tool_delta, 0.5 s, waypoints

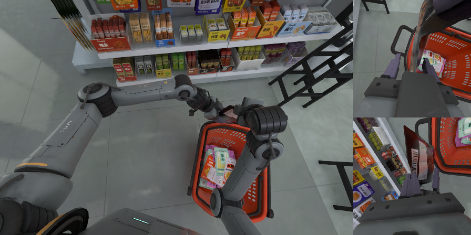R 259 494 233, 14 82 56, -20 57 -79, 2. L 224 611 251, 70 71 -6, -8 0 -100, 60. Base. Head 16 69. Camera 1141, 0 93 36, 100 0 0

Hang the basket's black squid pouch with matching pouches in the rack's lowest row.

R499500500500500500503 L501500502500500500497 B500500500
